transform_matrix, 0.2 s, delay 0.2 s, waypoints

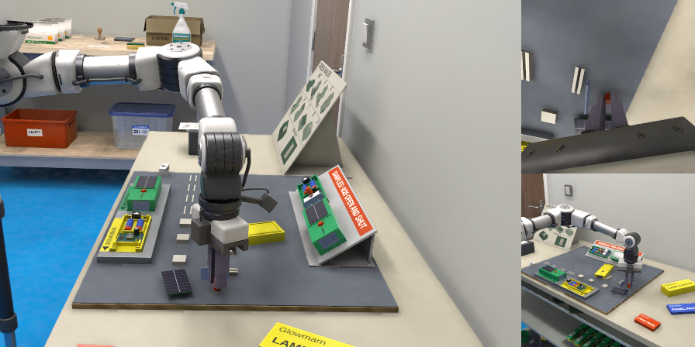R 690 -329 855, 0 0 -100, 50 -87 0, 11. Base. Camera 695 -1172 1346, 6 94 -33, 100 -5 5
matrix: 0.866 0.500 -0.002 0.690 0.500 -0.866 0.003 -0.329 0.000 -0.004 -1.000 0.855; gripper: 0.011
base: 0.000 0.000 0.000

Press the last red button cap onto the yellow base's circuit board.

matrix: 0.865 0.501 0.001 0.680 0.501 -0.865 0.002 -0.329 0.002 -0.001 -1.000 0.885; gripper: 0.000
base: 0.000 0.001 0.000
